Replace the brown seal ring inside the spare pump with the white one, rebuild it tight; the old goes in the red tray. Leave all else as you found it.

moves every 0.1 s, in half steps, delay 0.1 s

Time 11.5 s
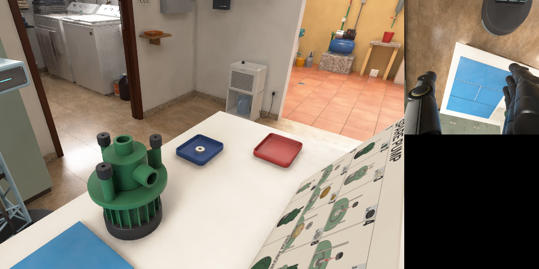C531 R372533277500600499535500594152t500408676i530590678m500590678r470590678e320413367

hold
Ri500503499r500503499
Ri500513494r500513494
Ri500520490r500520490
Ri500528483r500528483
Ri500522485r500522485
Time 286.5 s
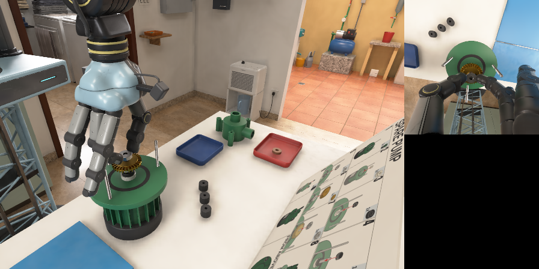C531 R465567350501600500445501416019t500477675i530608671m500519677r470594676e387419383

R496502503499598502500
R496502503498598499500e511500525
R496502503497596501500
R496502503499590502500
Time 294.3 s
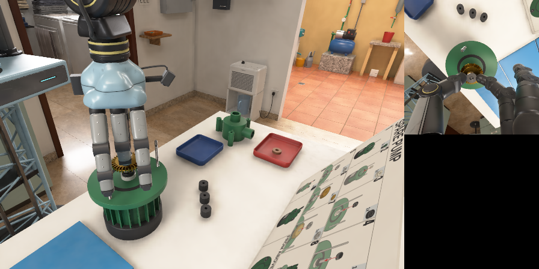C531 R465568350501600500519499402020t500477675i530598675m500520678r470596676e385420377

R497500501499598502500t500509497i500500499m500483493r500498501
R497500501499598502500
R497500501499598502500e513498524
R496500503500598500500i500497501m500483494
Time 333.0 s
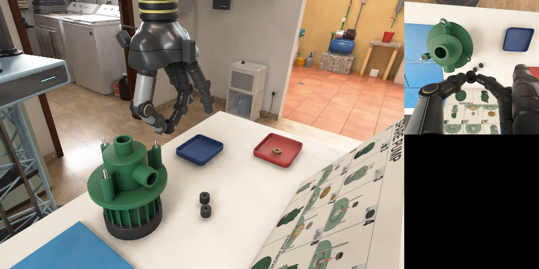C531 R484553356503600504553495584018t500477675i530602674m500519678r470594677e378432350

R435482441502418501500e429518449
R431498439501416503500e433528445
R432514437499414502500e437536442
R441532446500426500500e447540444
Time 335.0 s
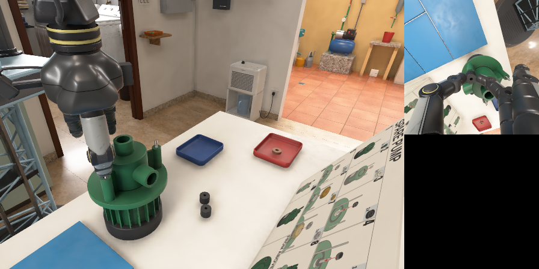C531 R460561335498600504456495590018t500477675i530602674m500519678r470594677e356444328

hold
R500504500t500512496i500506496m500480492
R500510500
R500512500m500482492
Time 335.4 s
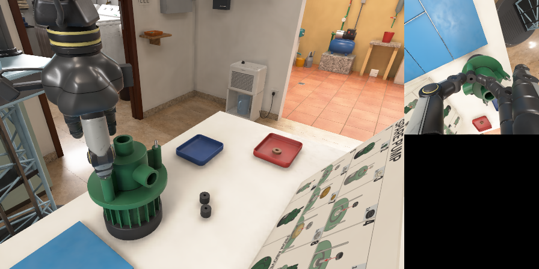C531 R460561335498600504456495590018t500477675i530602674m500519678r470594677e356445328

R500510500500506500500t500511496m500482493
R500504500500538500500m500483493
R497498501502576501500
R497498501502596501500e506462538
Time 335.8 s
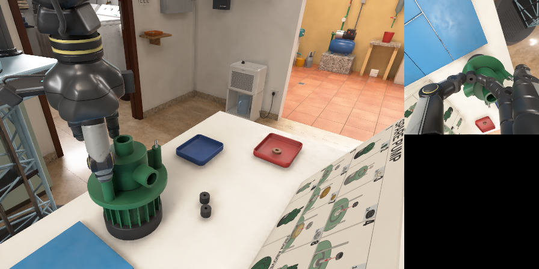C531 R460563335499600505466495594018t500477675i530603673m500519678r470594677e357444329

R497498501504598502500
R497498501503598499500
R497498501503600499500
R497498501500600500500
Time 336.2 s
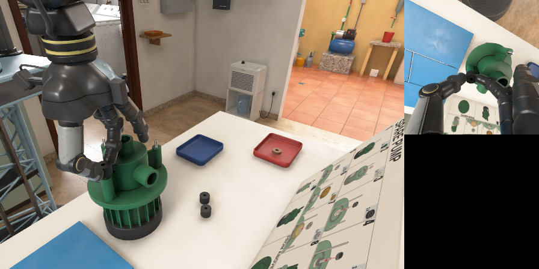C531 R461563335502600507534493594018t500477675i530603673m500519678r470594677e359436338

R497498501500598500500
R496498503499596502500e523464559
R496498503498596504500
R499498502497594505500
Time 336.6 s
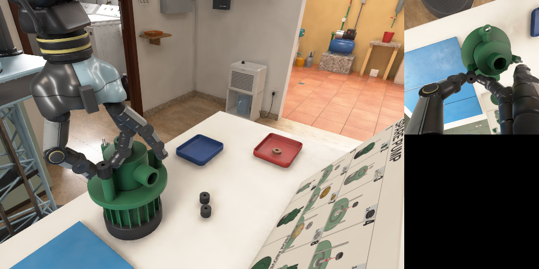C531 R460563335506600504587493550019t500477675i530603673m500519678r470594677e363427350

R499498502497594505500
R499498502499594502500e528482544
R497498501499594502500
R497498501499594502500
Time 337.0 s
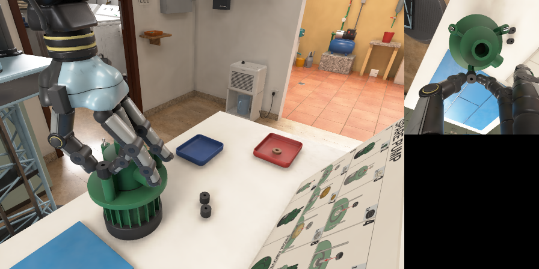C531 R461563335505600499599495484018t500478675i530603673m500519678r470594677e370422361

R499498502499594502500
R499498502498594499500e521490536
R497496501498594499500
R497496501500594500500
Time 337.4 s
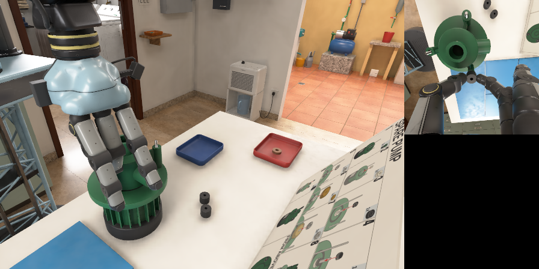C531 R461563335503600497567496426018t500478675i530603673m500519678r470594677e375420369

R499496502499594502500
R497496501499594502500
R497496501500594500500
R500496500500594500500e518500519
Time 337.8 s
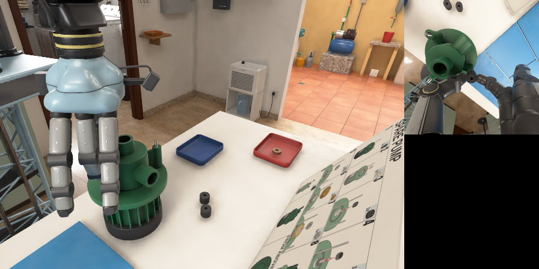C531 R460563335500600496505496400018t500478675i530603673m500519678r470594677e381419375

R498496499500594500500
R497496501499594502500
R497496501499596502500
R497498501500596500500
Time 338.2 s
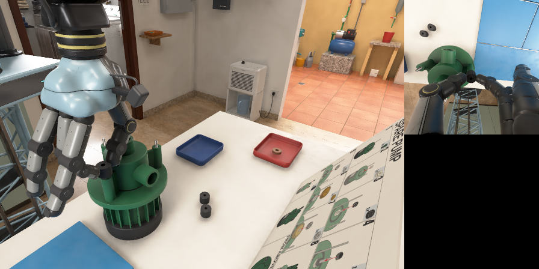C531 R460563335498600497441496419018t500477675i530603673m500519678r470594677e385419379

R497498501498598499500e515500516
R497498501497598501500
R498496499499598502500
R497492501500586500500
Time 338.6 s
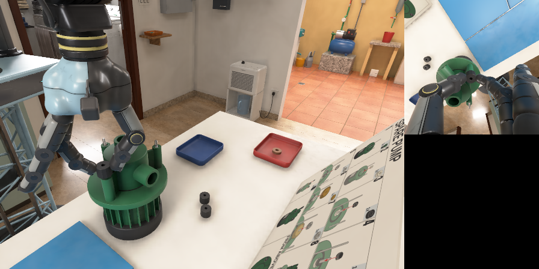C531 R460563335496600499403496477018t500477675i530603673m500518677r470594677e389419383

R497492501500550500500
hold
Rm500485494
hold
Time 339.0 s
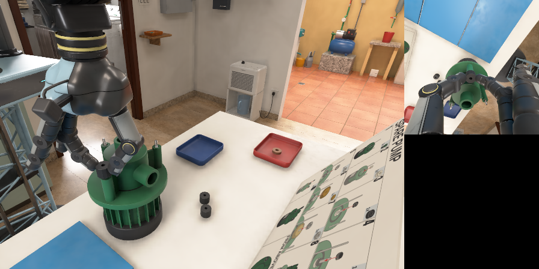C531 R460563335496600501402496518019t500476676i530603673m500518677r470594677e391420385

R500494500t500508497i500503498m500490496
Rt500502499i500501499m500498499
Rt500499500i500501500m500501500
R498494499500498500500
R500496500500486500500t500499500
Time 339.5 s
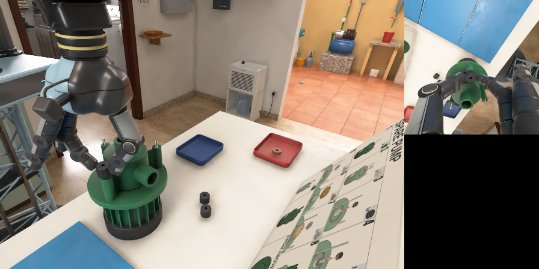C531 R460562335496600501402496517022t500475676i530601675m500520678r470594677e391420385

R499496502500452500500t500499500m500501500
R499494502500422500500t500497500i500502499m500504500r500504498
R498496499500406500500t500497500m500504500e478496481
R500498500500402500500i500502499
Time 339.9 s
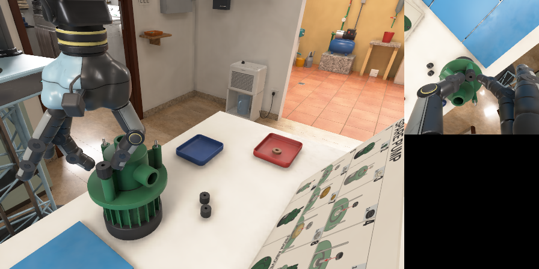C531 R460561335496600499403495478026t500473676i530604673m500522678r470596676e389419385

R500500500503402499500t500499500i500510493m500503500r500514492
R499500502503404499500t500501500i500508494r500517490
R500500500500406500500i500513490r500516490
R501500498500406500500i500509493r500515489e477500478
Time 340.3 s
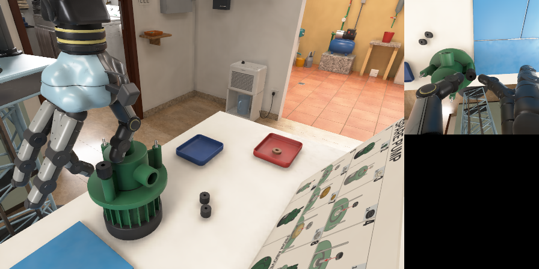C531 R460562335497600497441496420030t500471676i530610669m500525678r470611668e385419380

R500500500500406500500i500509493r500511491
R498500499503408499500
R499498502503408499500i500505496r500504497
R500500500500408500500i500505496r500502498
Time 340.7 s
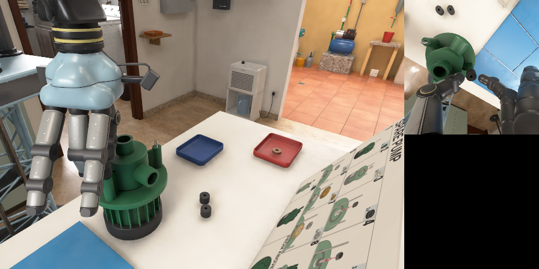C531 R460561335500600496505496400030t500472676i530615665m500525678r470623658e380419376

R498500499500408500500i500505496e476504471
R500500500500408500500i500505496
R501500498503408499500i500505496
R502500501503408499500i500505495
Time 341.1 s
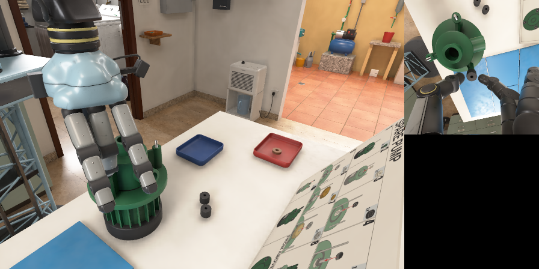C531 R460561335503600496566495425030t500472676i530620661m500525678r470624657e375419371

R500500500500408500500
R498500499500408500500i500504496e475512460
R500500500501408498500i500503497
R499500497501408498500i500503497
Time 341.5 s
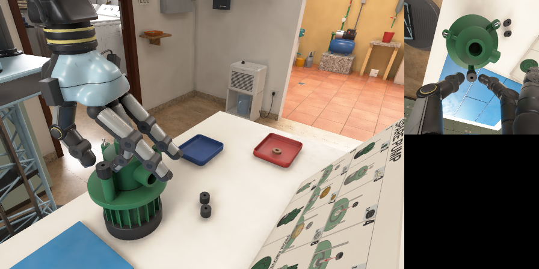C531 R460561335504600499599496484030t500472676i530621661m500525678r470624657e371421364

R498500499502408496500e467520452
R499500502503408495500i500503497
R499500497502406496500i500503497
R501500498503404499500i500503497e472536436
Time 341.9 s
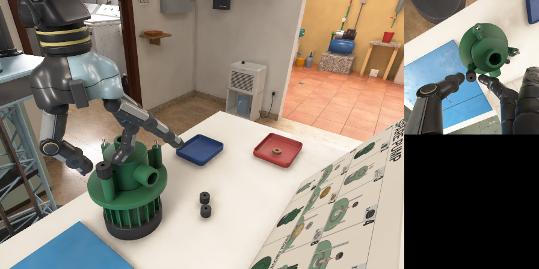C531 R460561335506600503587493549030t500472676i530619662m500525678r470624657e364425354

R504500502503404499500i500503497
R500502500502404501500i500503497
R500500500500404500500e485546442
R502500501500404500500
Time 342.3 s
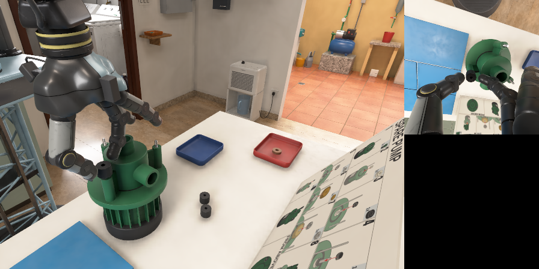C531 R460561335503600507534492594030t500472676i530616664m500525678r470624657e359433341

R501502498500404500500
R500508500500402500500i500506495
R502508501500420500500
R500506500500458500500
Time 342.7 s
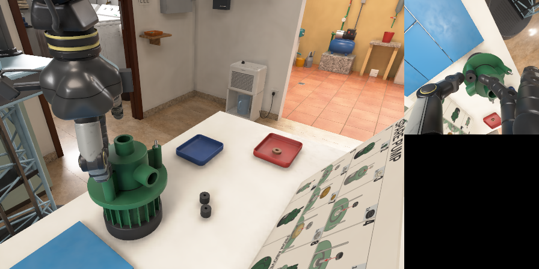C531 R460562335498600507465492593030t500472676i530617664m500525678r470624657e357443330

Ri500505496e500510491
Ri500505496
Ri500505496
Rt500503500i500504496m500497500
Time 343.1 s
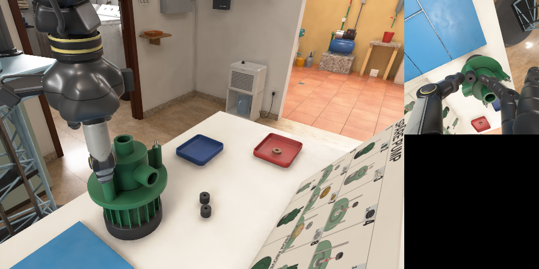C531 R460563335497600507456492589030t500472676i530621660m500525678r470624657e357446327

Rt500505500m500495500
Rt500505500
Rt500502500m500495500
Rt500499500m500495500
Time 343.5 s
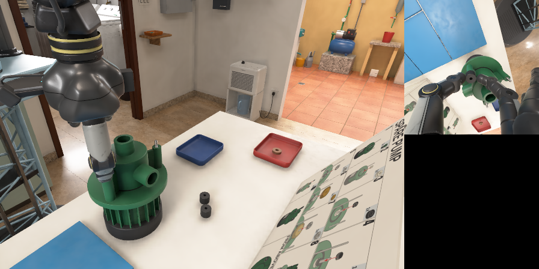C531 R460563335497600507456493589022t500475676i530624657m500521678r470624657e357446327

Rm500495500
Rt500505498i500499501m500495498r500499501
Rt500511497i500494505m500490496r500496504
Rt500514495i500493506m500484493r500493506
Rt500513496i500492506r500492506
R499498502500518500500i500492506m500483493r500492506
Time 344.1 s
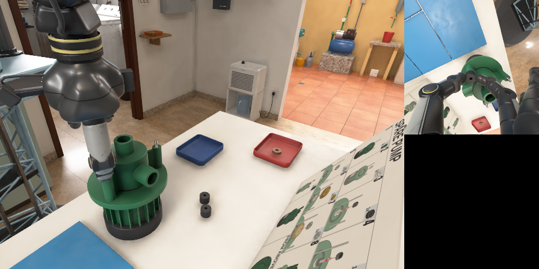C531 R460563335497600507456493589019t500477676i530620661m500518678r470621660e357446327

R499498502500556500500i500492506r500492506
R499498502500586500500i500492505r500492505
R499498502500596500500i500492505r500492505e509456546
R500498500500598500500i500492505r500492505
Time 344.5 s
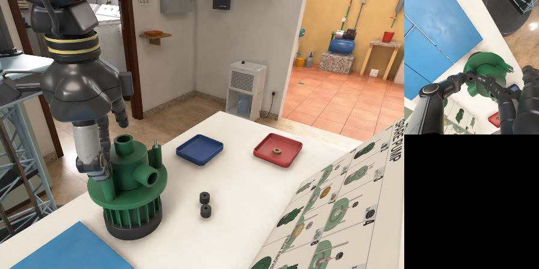C531 R460563335499600508489492599018t500477676i530611668m500518678r470611667e358441332

R500498500500598500500i500492505r500492505
R499498502500598500500i500492505r500492505
R499500502500598500500i500492504r500491504e516462556
R499498502499598502500
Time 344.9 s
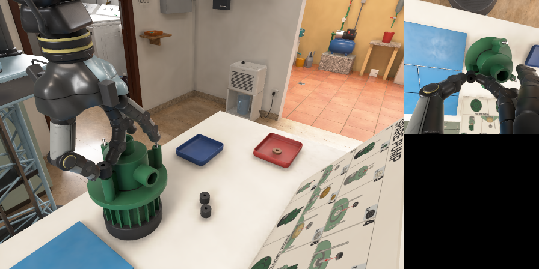C531 R460563335504600506557492582018t500477676i530601673m500518678r470602673e361431344

R500498500498596504500
R500500500498594504500i500498501r500498501
R500498500498592504500
R500498500498592504500e528482544
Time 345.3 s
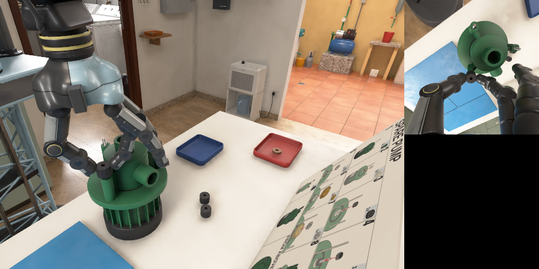C531 R461563335506600502596494526018t500477676i530596676m500519678r470595676e366425356

R500498500498594504500
R498500499499594502500
R497498501500594500500
R497498501500592500500
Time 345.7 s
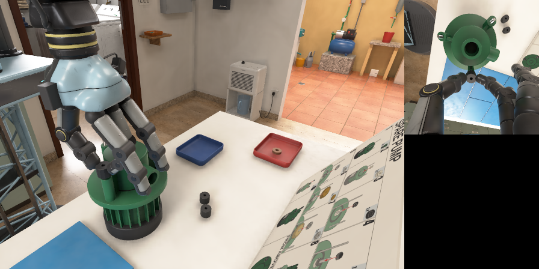C531 R461563335504600498591496459018t500477676i530595676m500519678r470594676e373421365

R497500501499592502500
R498500499499594502500e522494528
R497498501499594502500
R496498500500594500500
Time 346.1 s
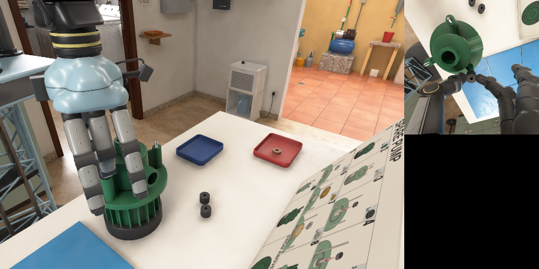C531 R461563335502600496545496411018t500478676i530595676m500519678r470594676e378419372

R497500501500594500500
R496498500499592502500
R496498500499592502500e520500518
R496500503499594502500
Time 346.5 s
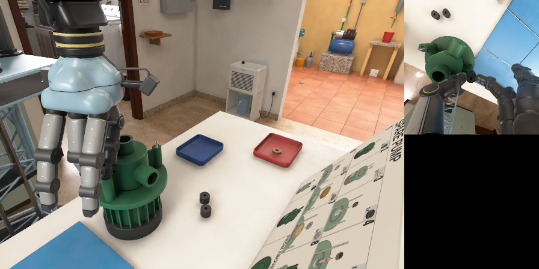C531 R461563335500600496479496402018t500477676i530595676m500519678r470594676e382419378

R496500503500594500500
R496498503500592500500
R496498503499594502500
R496500503499596502500e517502515
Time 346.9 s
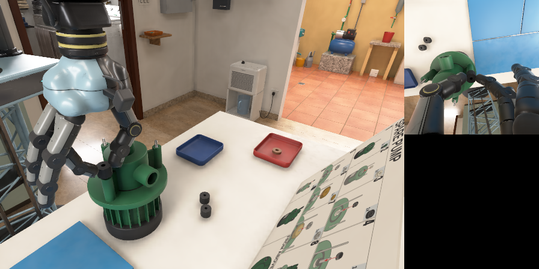C531 R461563335497600497422496438018t500477676i530595676m500519678r470594676e386419382

R496500503500598500500
R496498503500598500500
R498500504500576500500
R498500504501538503500
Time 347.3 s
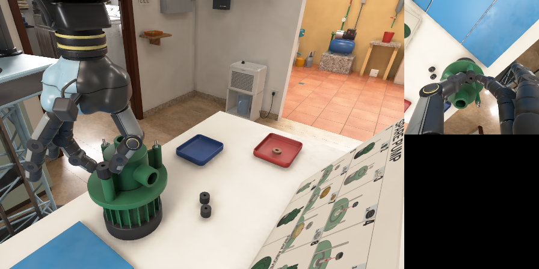C531 R460563334496600500400496504018t500477676i530595676m500518678r470594676e390419385

hold
hold
R498498504500498500500
Rt500506498m500492497
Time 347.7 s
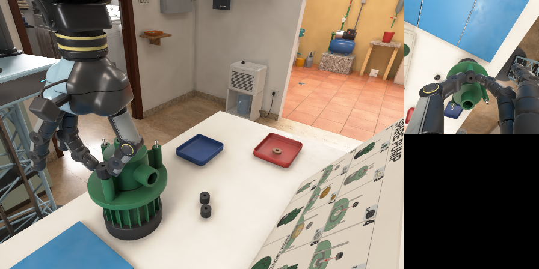C531 R460563335495600501402495521018t500477676i530595676m500518678r470594676e391420386

Rt500501500m500499500
R499500502500496500500t500499500m500501500
R499500502
R499498502500476500500t500499500m500501500
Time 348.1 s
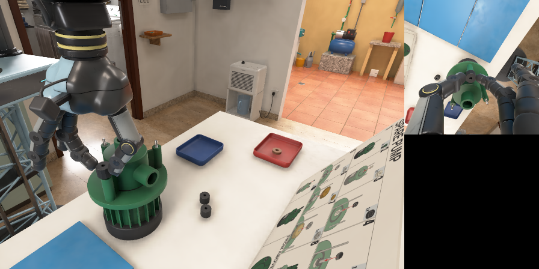C531 R460563335496600500402496520022t500475676i530595676m500520678r470594676e391419386

R499494502500442500500
R499492502500414500500t500496499m500504499
R499494502502402501500t500496499e476498480
R500498500502402501500m500503500
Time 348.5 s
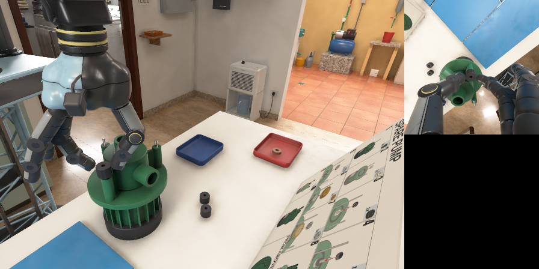C531 R460561335496600498403496476026t500473676i530595676m500521678r470594676e389419385

R499500497503404499500t500499500i500513493m500503501r500514493
R500500500501406498500t500501500i500517491r500520489
R499500502500408500500i500520487r500520488
R500500500500408500500i500516489r500516489
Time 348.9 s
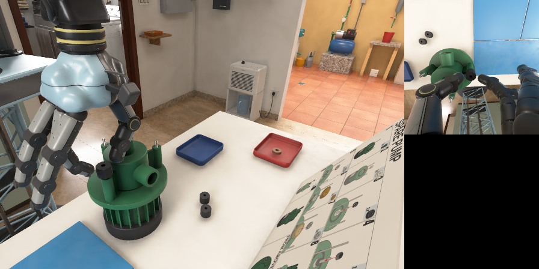C531 R460561335498600496442496419030t500471676i530608670m500525678r470609669e385419381

R500500500500406500500i500513490r500512491e477500474
R500500500503406499500i500509493r500508493
R498500499503408499500
R500500500500408500500i500502498r500502498
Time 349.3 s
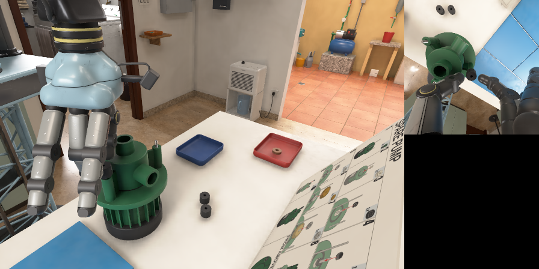C531 R460561335500600496506496400030t500472676i530623658m500525678r470622659e380418376

R500500500500408500500
R500500500501406498500r500501499
R501500498503406499500i500503497e473508463
R500498500502408501500
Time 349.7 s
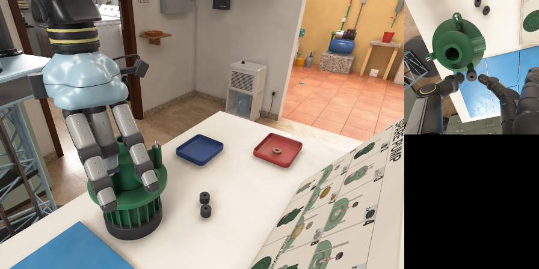C531 R460562335503600497568495427030t500472676i530622660m500525678r470624657e376419372

R500500500500408500500
R502500501500408500500e475512460
R500500500501408498500
R499500497502408496500
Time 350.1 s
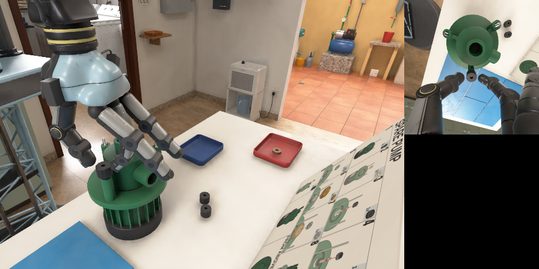C531 R461561335504600499599496485030t500472676i530622659m500525678r470624657e371421364

R498500499502406496500
R499500502502406496500
R500500500502406496500e469532439
R499500497503404499500
